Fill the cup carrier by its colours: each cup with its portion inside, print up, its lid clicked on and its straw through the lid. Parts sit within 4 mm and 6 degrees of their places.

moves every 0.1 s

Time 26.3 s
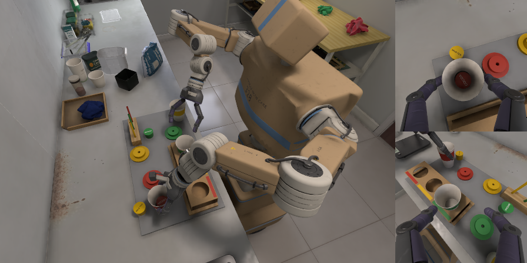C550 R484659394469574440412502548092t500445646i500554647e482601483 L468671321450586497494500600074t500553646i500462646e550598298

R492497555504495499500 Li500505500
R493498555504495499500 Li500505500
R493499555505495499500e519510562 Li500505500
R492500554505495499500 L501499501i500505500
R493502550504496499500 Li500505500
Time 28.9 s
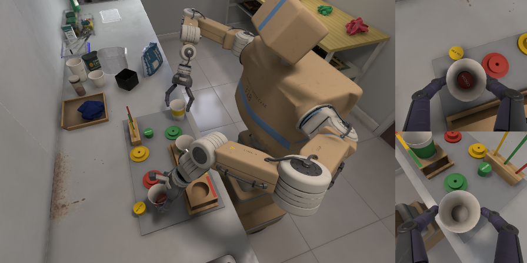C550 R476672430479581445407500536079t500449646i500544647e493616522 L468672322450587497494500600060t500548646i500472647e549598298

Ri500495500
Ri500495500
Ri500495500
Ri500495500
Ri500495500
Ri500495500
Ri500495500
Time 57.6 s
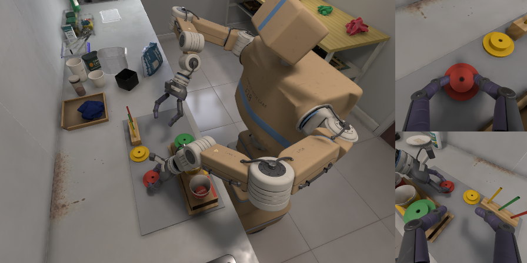C550 R464654395456565438418499558055t500464646i500535646e483602488 L457684347438578513519499598044t500532646i500471646e539610304

R460497534495504504500e505519549
R459497534495504504500
R459497534494504504500
R460498533494504504500
R461500532495504504500
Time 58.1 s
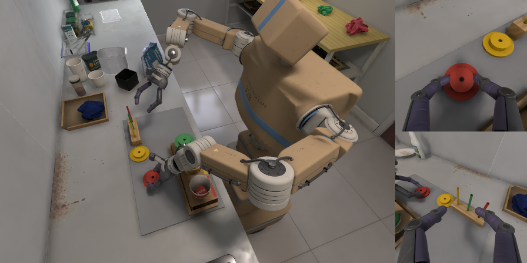C550 R442653414447556436423500563055t500464646i500535646e487612511 L457684347438578513519500598044t500532646i500471646e539610304

R463502529495503504500
R470505521496502504500
R480507511497502503500
R491505504
hold
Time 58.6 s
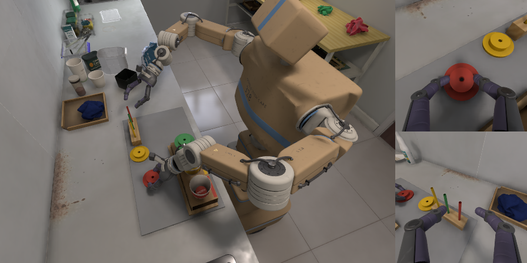C550 R430656422443550435425500566055t500464646i500536646e491619519 L457684347438578513519500598044t500532646i500471646e539610304

hold
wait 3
R502498498
L502499499
hold
R502498499
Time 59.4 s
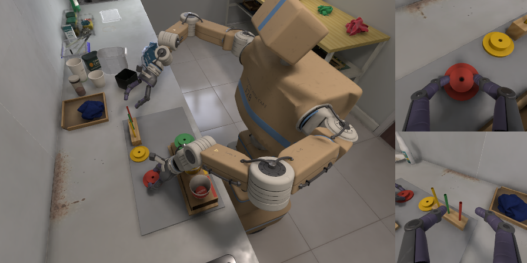C550 R430656421443550435425500566055t500464646i500536646e491619519 L457684347438578513519500598044t500532646i500471646e540610304

hold
hold
R501499499t500505500i500495501 L501494499t500495499i500507499
R500501498 L501488499t500496499i500506499
R500502497t500505500i500495500 L502478500i500505499
R499503497t500505500i500495500 L504470499500501500500
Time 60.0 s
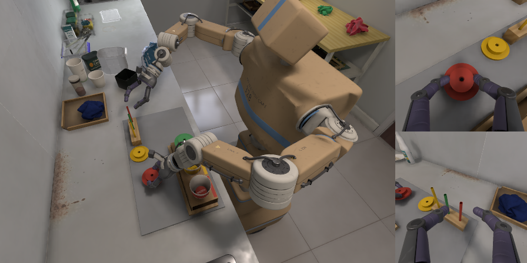C550 R429657420443550435425500566046t500469646i500531647e490620518 L457678347438578513520500598044t500532646i500471646e540607304

R499504496t500505500i500494500 L509466497
R498505496t500506500 L513465496500501500500
R498506495t500506500i500495500 L518467493500502500500t500497500i500505499
R497506495t500506500i500494500 L523470491500503500500e520481488
R497505495t500506500i500494500 L529475489500503500500
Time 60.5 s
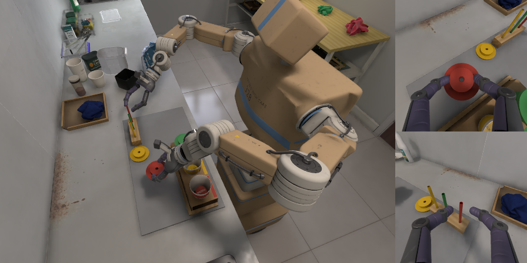C550 R427661418443550435425500566029t500478646i500523647e489621516 L466662344438577515523500597045t500532646i500471646e549597299

R498505495t500506500i500494500 L532481489500503499500
R499505496t500506500i500494500 L534486488500504499500
R498504497t500505500i500494500 L536490487500504499500
R499502497t500505500i500494500 L536493487500504500500
R500501498t500505500i500494500 L536494487500504500500
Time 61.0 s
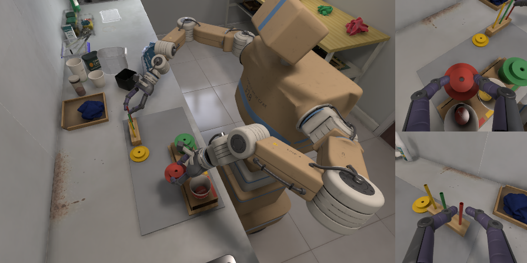C550 R426663417443550435425500566014t500485646i500516647e488623514 L482656338440578518529500596045t500532646i500471646e564594289

Rt500505500i500494500 L537495487500505499500
Rt500506500i500494500 L536497487500504499500
Rt500506500i500494500 L532502488500504499500
Rt500501499i500497499 L528506490
R501499500t500503498i500494497 L518508494500502499500
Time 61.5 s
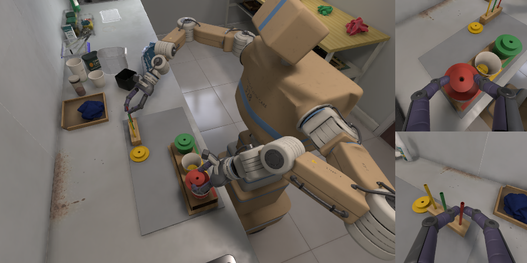C550 R426663416443550435425500566004t500490647i500511648e488623514 L500657331441578523536500593045t500532646i500471646e581598280

L510509497
Rt500506498i500493497 L504506500500501500500
hold
Li500504499
hold
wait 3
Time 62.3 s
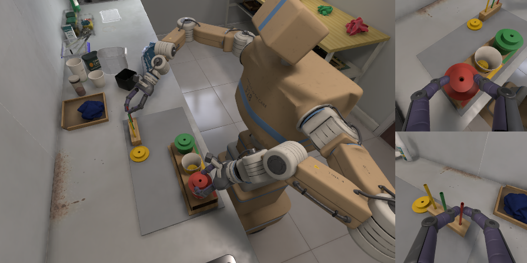C550 R426664416443550435425500566002t500491646i500510647e488623514 L502659331442578523537500593045t500532646i500471646e583601278

R501499502
hold
hold
hold
L501503501t500495499i500507499
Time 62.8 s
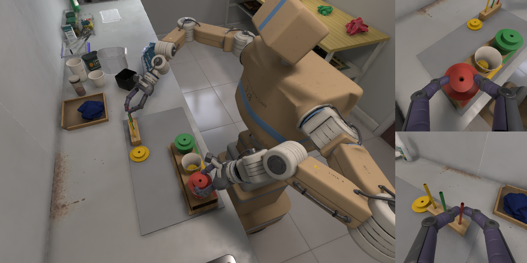C550 R426664417443550435425500566002t500491646i500510647e488623514 L502659331442578523537500593045t500532646i500471646e583601278

L502507502t500494499i500508499
L502508501
L502508500t500494499
L501507500i500508498e498502500
L501507501e498501500
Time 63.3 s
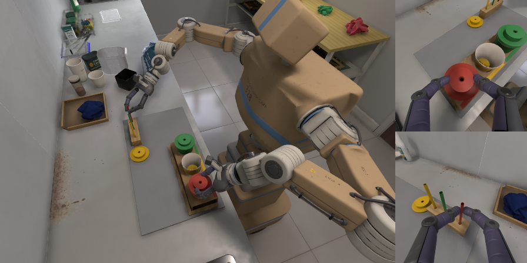C550 R426664417443550435425500566002t500491646i500510647e488623514 L502663331441577523537500593044t500532646i500471646e582602278

R500498500 L501509501
L501511500
L501511499
hold
hold
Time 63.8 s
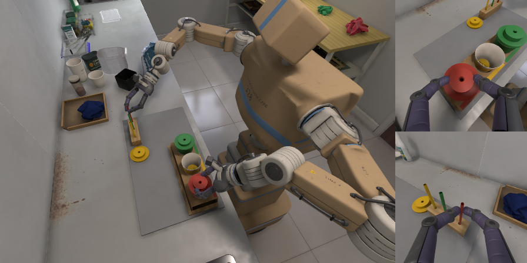C550 R426663417443550435425500566002t500491646i500510647e488623514 L502664331440577524537499593044t500531646i500471645e583603278

R501489500 L502506500t500497500i500504500
R502477499 L502503500t500499500i500500501
R506463495500499500500 L502500500t500502500i500498500
R512456488500497500500e498475492 L502498500t500504500i500495500
R522462477500494500500 L502497500t500510500i500490500
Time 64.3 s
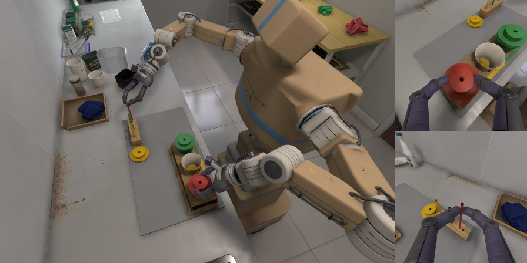C550 R429649413445550433423500564002t500491646i500510647e487616513 L502663331442578523537499593049t500534646i500468645e582602278

R532472466501491500500 L501495500t500511500i500488501
R536482461501489500500 L500490500t500506500i500492501
R537488461500489500500 L498486499500499500500
R537490461500489500500 L489484497500498501500
R538491460500489500500 L478484493500496502500
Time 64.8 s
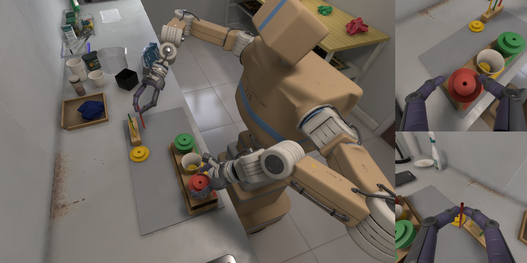C550 R448641392458550424412499548002t500491646i500510647e484610501 L498658330441577522535500594066t500542646i500459646e582600279

R538492459500488500500 L469486491501495502500
R538492459500488500500e495491469 L465488489501494503500e481493508
R538491459500489500500e497489467 L463489489500494504500
R538491460500489500500 L464490489500493504500
R537492461500489500500 L465493489501493503500
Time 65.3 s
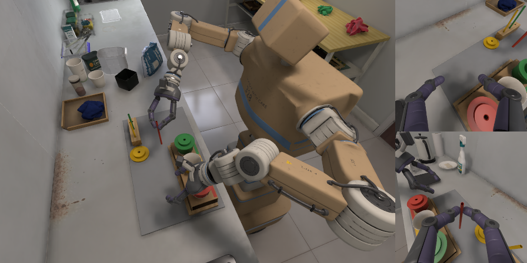C550 R468637370475551418404499529002t500491646i500510647e481604484 L479653323435574517524500597066t500542646i500459646e572597283

R537491461499488500500 L464494489501494504500
R537491460499488500500 L465495489500494504500
R537491460500489500500 L469497490500494503500
R538491460500489501500 L477499494500496503500
R537493461500489501500 L487502497500497502500
